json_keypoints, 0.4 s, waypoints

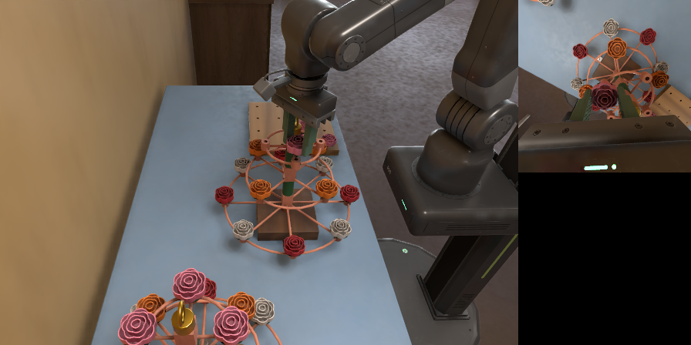R 466 109 289, 0 0 -100, 63 -78 0, 39. Base. Camera 571 662 727, -4 -73 -68, -100 4 2
{"arm": {"points": [466.1, 109.0, 409.3, 447.9, 131.9, 289.2, 485.0, 85.6, 289.4]}, "base": [0.0, 0.0, 0.000]}

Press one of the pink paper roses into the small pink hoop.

{"arm": {"points": [467.0, 108.8, 391.0, 450.3, 129.4, 271.0, 483.2, 88.3, 271.0]}, "base": [-0.1, -0.2, 0.000]}
